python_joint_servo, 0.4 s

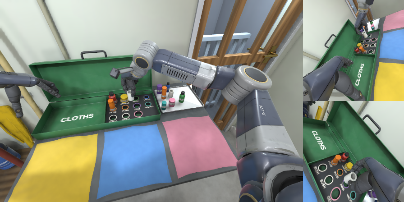R joints 22 98 -80 79 76 -70 33, 583 -15 136, 0 0 -100, 89 45 -1, 21, tips 15 30 124, 23 66 125, 6 65 125, -11 43 56, -22 42 51. L joints 55 82 -42 83 88 -102 -21, 502 296 202, -1 0 -100, -71 71 0, 96, tips 15 12 123, 21 -106 124, 4 -106 125, -13 -107 122, -28 -104 102. Torso joints 511. Base. Head -12 42. Camera 116 -16 499, 72 -15 -67, -21 -98 0
right.servo_j([0.389, 1.704, -1.391, 1.386, 1.331, -1.222, 0.575])
right.gripper.move(0.021)
right.move_thumb(0.015, 0.030, 0.124)
right.move_index(0.023, 0.066, 0.125)
right.move_middle(0.006, 0.065, 0.125)
right.move_ring(-0.011, 0.043, 0.056)
right.move_little(-0.022, 0.042, 0.051)
left.servo_j([0.964, 1.423, -0.730, 1.445, 1.536, -1.777, -0.361])
left.gripper.move(0.096)
left.move_thumb(0.015, 0.012, 0.123)
left.move_index(0.021, -0.106, 0.124)
left.move_middle(0.004, -0.106, 0.125)
left.move_ring(-0.013, -0.107, 0.122)
left.move_little(-0.028, -0.104, 0.102)
torso.move(0.511)
base.move(0.000, 0.000, 0.000)
head.move(-0.208, 0.735)

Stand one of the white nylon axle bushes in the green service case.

right.servo_j([0.205, 1.731, -1.439, 1.363, 1.296, -1.222, 0.710])
right.gripper.move(0.006)
right.move_thumb(0.016, 0.046, 0.119)
right.move_index(0.022, 0.059, 0.123)
right.move_middle(0.006, 0.058, 0.122)
right.move_ring(-0.011, 0.043, 0.055)
head.move(-0.209, 0.737)
